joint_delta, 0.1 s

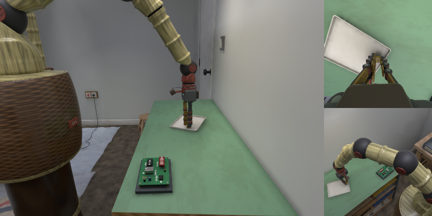R joints -24 54 30 63 0 33 12, 652 273 39, 0 0 -100, 21 -98 0, 14. Torso joints 419. Base. Camera 606 -607 405, -10 95 -31, 100 9 -4

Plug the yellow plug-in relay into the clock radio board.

R507471505522500504517486 B500500500
